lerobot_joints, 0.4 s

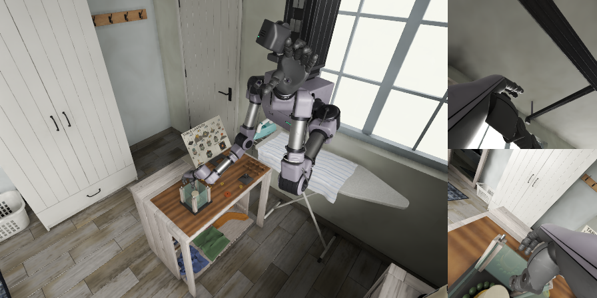R joints 10 -2 52 -52 -61 101, 463 -358 140, 4 -11 -99, 27 -96 11, 52, tips 15 13 124, 23 80 125, 5 80 125, -11 40 66, -27 38 59. L joints 65 18 125 150 55 -150, 512 331 1127, 86 44 25, 36 -18 -91, 96, tips 15 12 123, 26 -105 124, 5 -106 125, -16 -106 122, -40 -102 103. Torso joints 760. Base. Camera 942 716 1322, -46 -65 -61, -82 58 0
{"right_j1.pos": 10.1, "right_j2.pos": -2.2, "right_j3.pos": 52.2, "right_j4.pos": -52.4, "right_j5.pos": -60.6, "right_j6.pos": 100.8, "right_grip.pos": 54, "right_thumb_x.pos": 15.1, "right_thumb_y.pos": 13.0, "right_thumb_z.pos": 124.2, "right_index_x.pos": 23.4, "right_index_y.pos": 79.5, "right_index_z.pos": 125.2, "right_middle_x.pos": 5.0, "right_middle_y.pos": 79.8, "right_middle_z.pos": 125.3, "right_ring_x.pos": -11.3, "right_ring_y.pos": 40.4, "right_ring_z.pos": 65.5, "right_little_x.pos": -27.1, "right_little_y.pos": 37.7, "right_little_z.pos": 58.9, "left_j1.pos": 65.2, "left_j2.pos": 18.1, "left_j3.pos": 124.9, "left_j4.pos": 150.3, "left_j5.pos": 54.6, "left_j6.pos": -149.9, "left_grip.pos": 100, "left_thumb_x.pos": 15.0, "left_thumb_y.pos": 12.0, "left_thumb_z.pos": 123.1, "left_index_x.pos": 25.9, "left_index_y.pos": -105.4, "left_index_z.pos": 124.4, "left_middle_x.pos": 5.0, "left_middle_y.pos": -106.2, "left_middle_z.pos": 125.3, "left_ring_x.pos": -16.1, "left_ring_y.pos": -106.3, "left_ring_z.pos": 121.7, "left_little_x.pos": -39.7, "left_little_y.pos": -102.0, "left_little_z.pos": 103.2, "t1.pos": 760.2, "forward.pos": 0.0, "left.pos": 0.0, "turn_left.pos": 0.0}

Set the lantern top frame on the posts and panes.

{"right_j1.pos": 9.6, "right_j2.pos": -2.3, "right_j3.pos": 54.2, "right_j4.pos": -51.8, "right_j5.pos": -61.5, "right_j6.pos": 99.5, "right_grip.pos": 56, "right_thumb_x.pos": 15.1, "right_thumb_y.pos": 11.9, "right_thumb_z.pos": 124.2, "right_index_x.pos": 23.6, "right_index_y.pos": 80.3, "right_index_z.pos": 125.2, "right_middle_x.pos": 5.0, "right_middle_y.pos": 80.5, "right_middle_z.pos": 125.3, "right_ring_x.pos": -11.6, "right_ring_y.pos": 40.6, "right_ring_z.pos": 64.9, "right_little_x.pos": -27.4, "right_little_y.pos": 38.1, "right_little_z.pos": 58.6, "left_j1.pos": 65.2, "left_j2.pos": 18.1, "left_j3.pos": 124.9, "left_j4.pos": 150.2, "left_j5.pos": 54.6, "left_j6.pos": -149.9, "left_grip.pos": 100, "left_thumb_x.pos": 15.0, "left_thumb_y.pos": 12.0, "left_thumb_z.pos": 123.1, "left_index_x.pos": 25.9, "left_index_y.pos": -105.4, "left_index_z.pos": 124.4, "left_middle_x.pos": 5.0, "left_middle_y.pos": -106.2, "left_middle_z.pos": 125.3, "left_ring_x.pos": -16.1, "left_ring_y.pos": -106.3, "left_ring_z.pos": 121.7, "left_little_x.pos": -39.7, "left_little_y.pos": -102.0, "left_little_z.pos": 103.2, "t1.pos": 760.2, "forward.pos": 0.0, "left.pos": 0.0, "turn_left.pos": 0.0}
